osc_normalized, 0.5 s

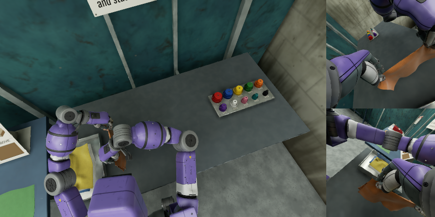R 437 44 167, -1 -1 -100, 0 100 -1, 0, tips 18 41 122, 23 55 125, 6 47 126, -11 43 56. L 610 47 168, -1 1 -100, 0 100 1, 0, tips 17 -38 123, 23 -54 125, 4 -48 126, -10 -43 55. Base. Camera 183 -186 989, 46 -8 -88, -30 -95 -8

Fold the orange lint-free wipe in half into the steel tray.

[0.000, 0.000, 0.000, 0.000, 0.000, 0.000, 1.00, 0.000, 0.000, 0.000, 0.000, 0.000, 0.000, 0.000, 0.000, 0.000, 0.000, 0.000, 0.000, 0.000, 0.000, 0.000, 0.000, 0.000, 0.000, 0.99, 0.000, 0.000, 0.000, 0.000, 0.000, 0.000, 0.000, 0.000, 0.000, 0.000, 0.000, 0.000, -0.080, 0.368, 0.001]
